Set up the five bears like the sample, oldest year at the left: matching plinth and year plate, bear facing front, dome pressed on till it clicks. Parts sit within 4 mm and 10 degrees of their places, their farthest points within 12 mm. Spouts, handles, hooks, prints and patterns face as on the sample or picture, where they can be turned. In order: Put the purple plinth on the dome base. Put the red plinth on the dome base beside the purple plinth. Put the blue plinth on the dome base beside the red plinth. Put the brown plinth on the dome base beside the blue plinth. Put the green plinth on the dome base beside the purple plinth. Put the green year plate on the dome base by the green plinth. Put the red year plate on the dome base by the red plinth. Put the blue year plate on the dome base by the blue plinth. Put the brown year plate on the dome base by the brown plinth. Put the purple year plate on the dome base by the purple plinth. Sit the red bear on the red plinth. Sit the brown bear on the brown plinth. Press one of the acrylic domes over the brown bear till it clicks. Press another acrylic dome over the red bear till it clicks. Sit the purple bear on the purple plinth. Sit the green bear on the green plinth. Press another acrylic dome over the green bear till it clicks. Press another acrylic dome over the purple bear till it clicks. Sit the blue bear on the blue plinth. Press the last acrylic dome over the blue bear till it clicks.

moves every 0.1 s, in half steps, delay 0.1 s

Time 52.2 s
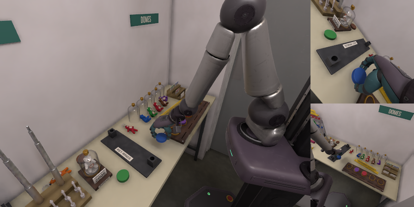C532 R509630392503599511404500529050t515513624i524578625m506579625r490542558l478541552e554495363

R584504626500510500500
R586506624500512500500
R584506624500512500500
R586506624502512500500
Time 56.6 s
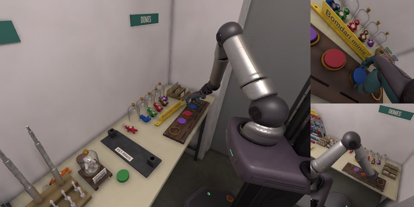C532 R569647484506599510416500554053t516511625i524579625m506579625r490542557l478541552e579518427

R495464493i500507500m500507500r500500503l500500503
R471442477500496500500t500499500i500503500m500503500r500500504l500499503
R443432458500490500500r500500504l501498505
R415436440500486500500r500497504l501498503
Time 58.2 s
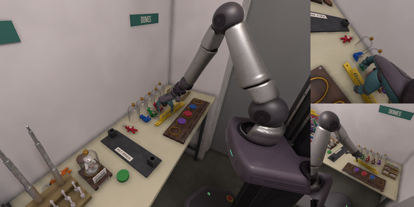C532 R511630443504599512403500526063t516508625i524586625m506586625r490540566l478539560e561501399

R383500415500482502500
R383502415500482502500
R383502415500480500500
R381504416500480500500
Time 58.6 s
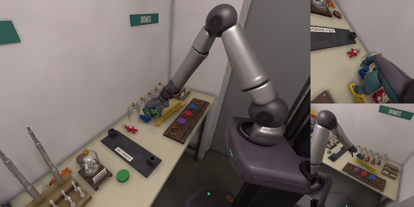C532 R494631432502599512401500517063t516508625i524586625m506586625r490540566l478539560e556503395

R381504416500480500500
R382506418498482502500
R383508415500482502500
R384506417500482502500
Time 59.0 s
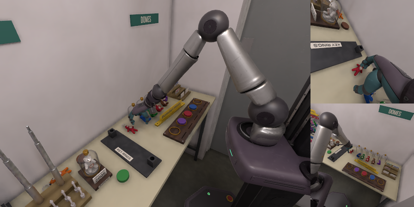C532 R473632417501599512400501505063t516508625i524586625m506586625r490540566l478539560e549509397

R382506418500482502500e485578587
R382506420498482502500e478588584
R382506421498482502500e462592556
R382508420498482502500
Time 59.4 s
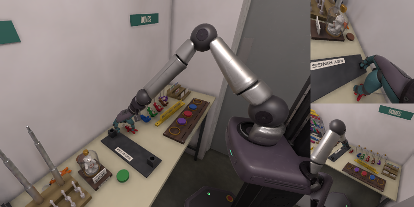C532 R456634405500599512400500496063t516508625i524586625m506586625r490540566l478539560e547517406

R381510416500482500500
R383512415500482500500
R384514417500482500500
R386518417500482502500
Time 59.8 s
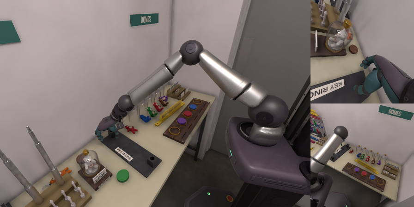C532 R437636392499599512401501486063t516508625i524586625m506586625r490540566l478539560e537532409

R386520419500482502500
R388524418500482502500
R393526425500482502500
R415528440498486502500
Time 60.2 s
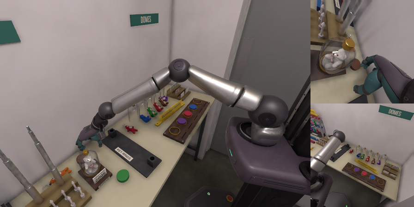C532 R418639379498599512403501476063t516508625i524586625m506586625r490540566l478539560e526549403

R440526457498490502500
R469518476
hold
R498502498
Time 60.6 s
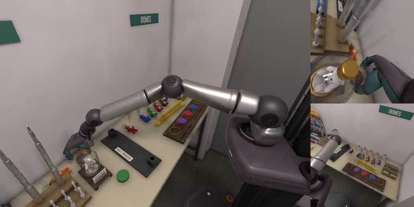C532 R408643372497599511404500471063t516508625i524586625m506586625r490540566l478539560e518563394

hold
hold
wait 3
R505498503
hold
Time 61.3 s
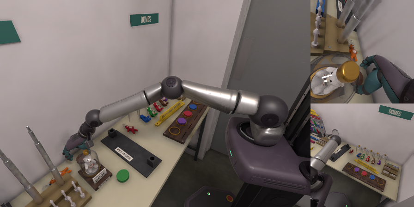C532 R408643372496599511404500471063t516508625i524586625m506586625r490540566l478539560e518563393

hold
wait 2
R501508506
R500518510
R500528510
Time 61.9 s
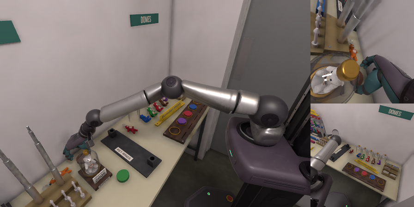C532 R408644372496599511404500471063t516508625i524586625m506586625r490540566l478539560e518563393

R500530508
R499528506502500500500
R501524504
R501516504
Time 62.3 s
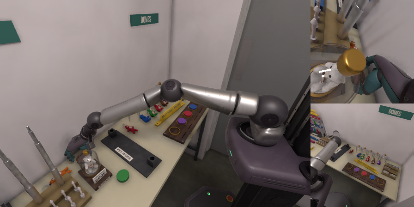C532 R407648374497599511404500471063t516508625i524586625m506586625r490540566l478539560e518567393

R503508504500500500500
hold
hold
hold
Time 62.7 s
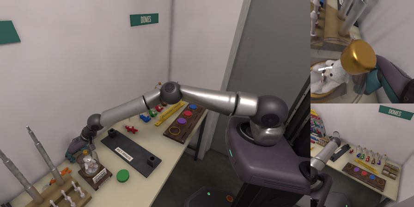C532 R407651374497599512404500471063t516508625i524586625m506586625r490540566l478539560e517569392

Rt499503500i500495500m500495500
hold
Ri500495500m500495500
Rt500503500i500496500m500495500
Rt500503500
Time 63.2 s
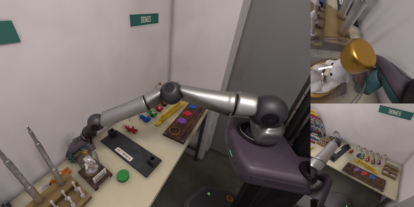C532 R407651374497599512404500471056t515510625i524581625m506581625r490540566l478539560e517569392

Ri500498500
Rt500501500m500499500
Rt501506499i500497499m500497499r500500498l501500498
R504494501t501507499r500500497
R509480502t500508499i500496500m500496499l501500497e504492511
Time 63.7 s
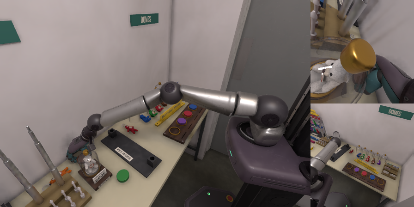C532 R407651374497599512404500471051t515512625i524578625m506578625r490540565l479539559e517569392

R518462509i499495500m500495499r500500497e513470526
R547446521500502500500r500500497l500500497e529434553
R579438537500506500500e549400574
R609442554500508500500r500500497l500501498
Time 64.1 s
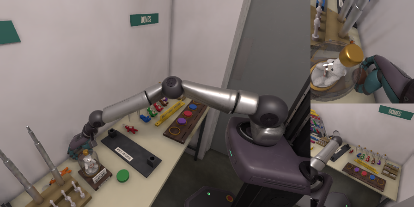C532 R411645376497599512404500471050t515512624i524577625m506578625r490540561l479539555e519565396

R627452562500510500500
R638462566500510498500i500496500r500501498l500501498
R640470568500510498500
R642476569500510498500
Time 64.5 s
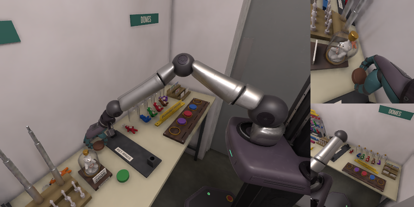C532 R430638385497599512403500476050t515512624i524577626m506578625r490540559l478540553e530544408

R640478570500510498500r500501499l500501499e585402530
R640482570498510498500e584410522
R639484572498510498500e582416512
R637486573500510498500e577418499
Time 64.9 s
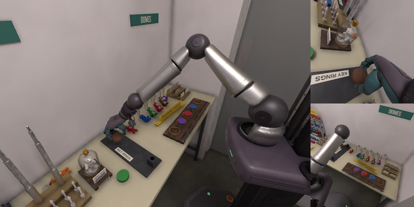C532 R452634397498599512402500482050t515512624i524577626m506578625r490541558l478541552e544527412

R637488575500510498500
R635488575500510500500
R636490577500510500500
R634492577500510500500
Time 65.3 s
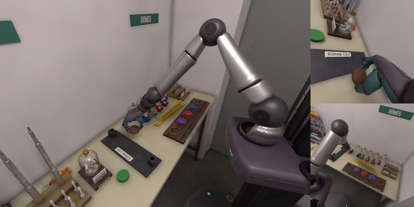C532 R475632410498599512401500487050t515512624i524577626m506578625r490541558l478541552e557510409

R634494577500510498500
R633496582500510498500
R631496584500510498500e577478517
R629496584500510500500e570480513
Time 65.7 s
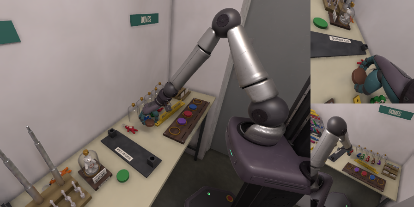C532 R494631422499599512400500492050t515512624i524577626m506578625r490541558l478541552e566506409

R627498587500510500500e563482508
R624500589500512500500e557488509
R623500594500512500500e551492508
R621500594500510498500e545496509
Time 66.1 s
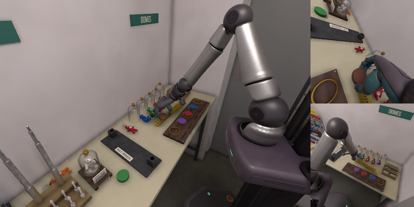C532 R513631436500599512400500498050t515512624i524577626m506578625r490541558l478541552e577503411

R621500596500510498500
R620502599500510498500
R616504601500512500500
R614506604500512500500
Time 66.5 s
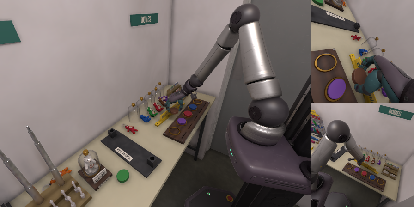C532 R532631452501599512400500504050t515512624i524577626m506578625r490541558l478541552e584502413

R613506606502512500500
R611508606502510500500e534528536
R609508607502510500500e534534540
R607510609500510500500e533540544
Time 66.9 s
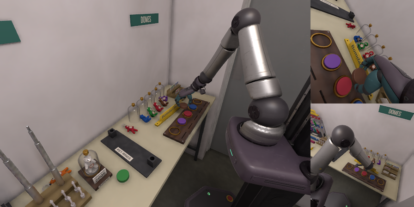C532 R550632469501599512401500510050t515512624i524577626m506578625r490541558l478541552e589505418

R608512611500512500500e530544547
R606516611500512498500e528552549
R603520610500512500500
R599526609502512500500
